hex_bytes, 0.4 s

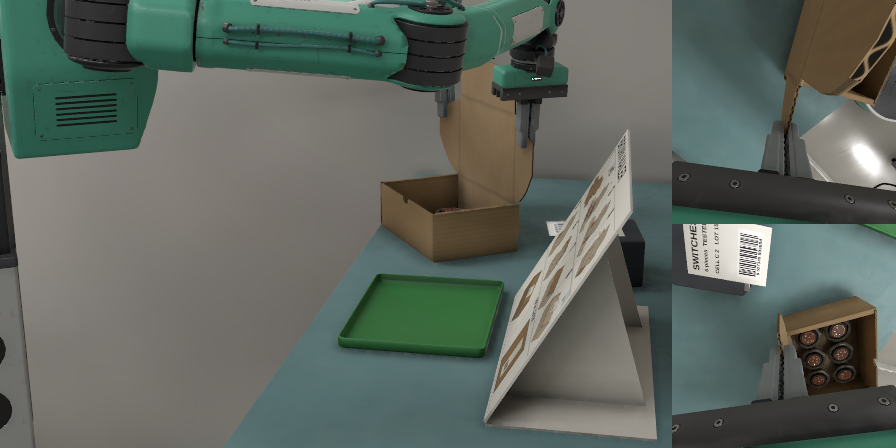R 300 394 1775, -2 100 9, -97 0 -24, 2. L 196 400 2062, 4 99 -9, -90 0 -43, 2. Base. Camera 1475, -1 29 96, 100 2 0

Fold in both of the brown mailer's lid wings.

7FA8298008168048F2FFF8028347FD825804720FFF800800800
